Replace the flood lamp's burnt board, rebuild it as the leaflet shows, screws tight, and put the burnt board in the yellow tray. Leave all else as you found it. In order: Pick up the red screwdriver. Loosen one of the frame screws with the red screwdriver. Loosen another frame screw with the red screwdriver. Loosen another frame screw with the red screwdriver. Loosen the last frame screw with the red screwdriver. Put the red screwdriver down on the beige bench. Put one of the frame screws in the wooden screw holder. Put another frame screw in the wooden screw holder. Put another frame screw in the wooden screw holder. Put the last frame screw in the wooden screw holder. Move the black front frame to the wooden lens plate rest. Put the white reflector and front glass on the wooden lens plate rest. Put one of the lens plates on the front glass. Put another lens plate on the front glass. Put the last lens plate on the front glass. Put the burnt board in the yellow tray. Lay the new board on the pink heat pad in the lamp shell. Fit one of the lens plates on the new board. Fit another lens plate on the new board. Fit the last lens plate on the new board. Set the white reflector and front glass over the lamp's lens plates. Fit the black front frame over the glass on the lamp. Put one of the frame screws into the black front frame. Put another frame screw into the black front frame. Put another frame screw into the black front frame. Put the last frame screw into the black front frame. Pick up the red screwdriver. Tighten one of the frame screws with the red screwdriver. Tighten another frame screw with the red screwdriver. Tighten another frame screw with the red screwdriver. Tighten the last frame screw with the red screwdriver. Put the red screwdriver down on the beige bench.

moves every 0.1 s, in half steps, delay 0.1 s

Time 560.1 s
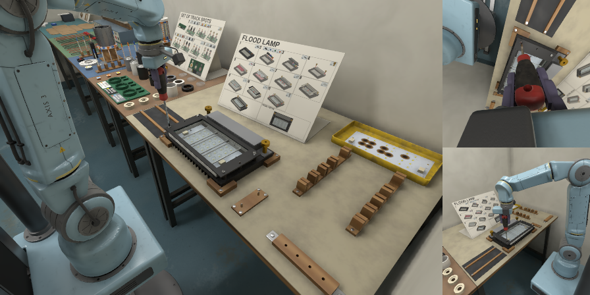C538 R450574421500600500534500594031e421506347

R490504509500596500500
R493504508500578500500
R496504505500540500500
R499504502500512500500
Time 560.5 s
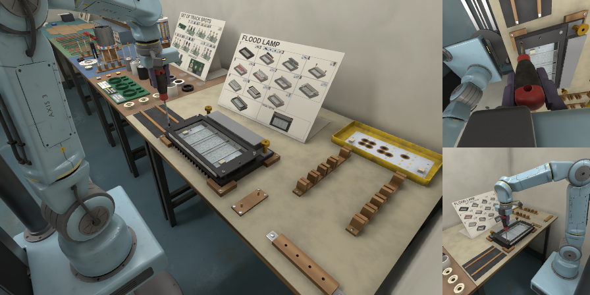C538 R448574422500600500583500556031e421506347

hold
hold
R500504506500536500500
R498504510500572500500
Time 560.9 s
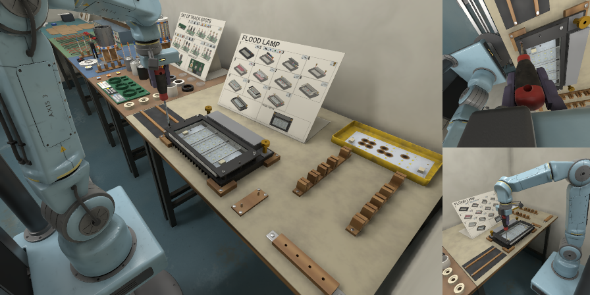C538 R448574422500600500586500552031e421506347

R498504512500582500500
R500504511500576500500
R501504509500550500500
hold
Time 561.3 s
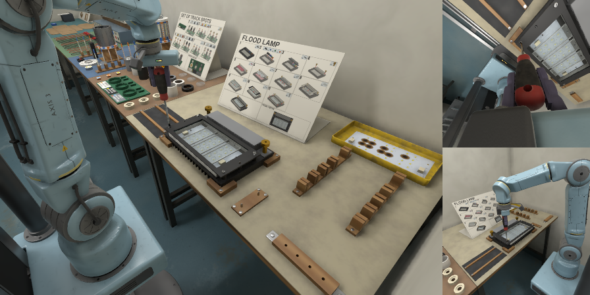C538 R447574424500600500600500500031e422507349

R499504502500504500500
hold
R499504502500508500500
R502504505500536500500
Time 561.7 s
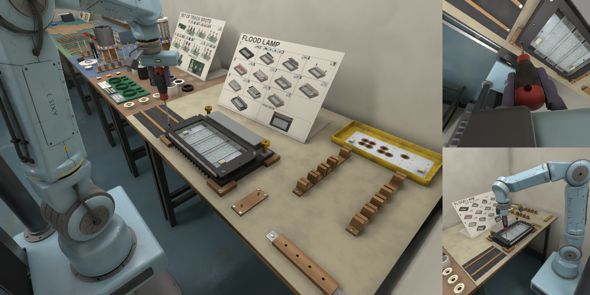C538 R447574425500600500600500492031e422507349

R503504510500568500500
R505504510500582500500
R505504508500578500500
R504504506500550500500
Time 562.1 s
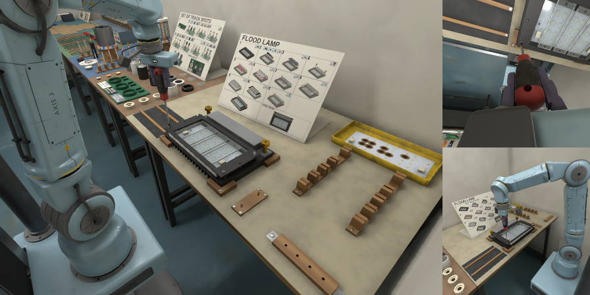C538 R448574426500600500588500452031e423507351

hold
hold
hold
R505504504500536500500
